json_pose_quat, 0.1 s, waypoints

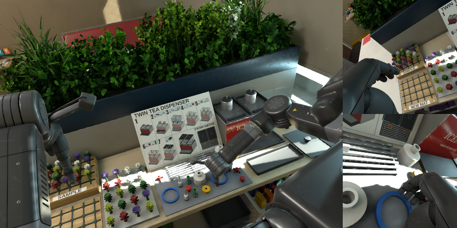R 453 -47 820, 1 -1 -100, 62 -79 1, 71, tips 15 4 124, 21 90 125, 4 89 125, -12 84 122, -27 83 111. L 377 464 1313, 0 0 -100, -100 0 0, 96, tips 15 12 123, 21 -106 124, 4 -106 125, -13 -107 122, -28 -104 102. Base. Camera -88 405 1670, 74 -36 -56, -51 -85 -13
{"right": {"position": [0.453, -0.047, 0.820], "rotation": [0.005, 0.945, 0.327, 0.003], "gripper": 0.071, "thumb": [0.015, 0.004, 0.124], "index": [0.021, 0.090, 0.125], "middle": [0.004, 0.089, 0.125], "ring": [-0.012, 0.084, 0.122], "little": [-0.027, 0.083, 0.111]}, "left": {"position": [0.377, 0.464, 1.313], "rotation": [0.001, 0.707, -0.707, 0.000], "gripper": 0.096, "thumb": [0.015, 0.012, 0.123], "index": [0.021, -0.106, 0.124], "middle": [0.004, -0.106, 0.125], "ring": [-0.013, -0.107, 0.122], "little": [-0.028, -0.104, 0.102]}, "base": [0.000, 0.000, 0.000]}

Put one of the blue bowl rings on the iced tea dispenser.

{"right": {"position": [0.454, -0.049, 0.828], "rotation": [0.005, 0.944, 0.330, 0.002], "gripper": 0.057, "thumb": [0.016, 0.026, 0.123], "index": [0.020, 0.079, 0.125], "middle": [0.004, 0.083, 0.124], "little": [-0.028, 0.086, 0.109]}, "left": {"position": [0.377, 0.464, 1.312]}}
